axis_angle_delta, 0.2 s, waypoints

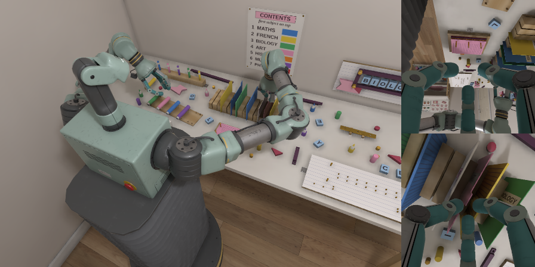R 627 -289 150, 23 3 -97, 0 -100 -3, 15, tips 0 -16 146, 13 8 147, -13 8 146. L 381 108 271, 6 -57 -82, 82 50 -29, 29, tips 0 23 147, 19 -11 147, -20 -11 147. Base. Camera -271 -497 996, 52 37 -77, 46 -88 -10

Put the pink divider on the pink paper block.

right position: 0.9 -0.2 -3.1; rotation: -0.97 -0.25 -0.02 1.8; gripper: 1.6; thumb: 0.0 0.0 0.0; index: 0.0 0.1 0.0; middle: 0.0 0.1 0.0
left position: -0.1 -0.1 0.0; rotation: 0.17 0.54 -0.82 0.3; gripper: 3.0; thumb: 0.0 0.0 0.0; index: 0.0 0.0 0.0; middle: 0.0 0.0 0.0
base: -0.1 0.1 0.0
